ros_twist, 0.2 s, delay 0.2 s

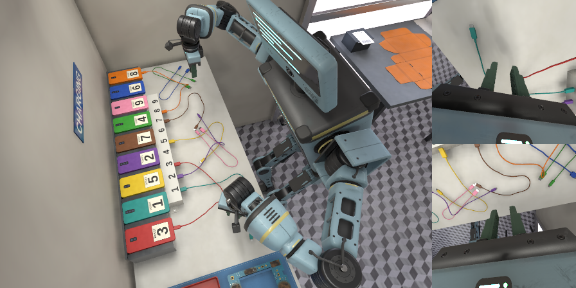R 418 -333 1096, 1 1 -100, -1 -100 -1, 23. L 425 252 940, 1 1 -100, 83 -56 1, 27. Base. Camera 566 494 1857, -15 -51 -85, -96 29 0

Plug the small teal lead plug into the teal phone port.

right_twist: {linear: {x: 0.000, y: 0.000, z: 0.000}, angular: {x: 0.00, y: 0.00, z: 0.00}}
right_gripper: {position: 0.023}
left_twist: {linear: {x: -0.076, y: 0.145, z: -0.037}, angular: {x: -0.02, y: -0.02, z: 0.54}}
left_gripper: {position: 0.027}
cmd_vel: {linear: {x: 0.000, y: 0.000}, angular: {z: 0.00}}
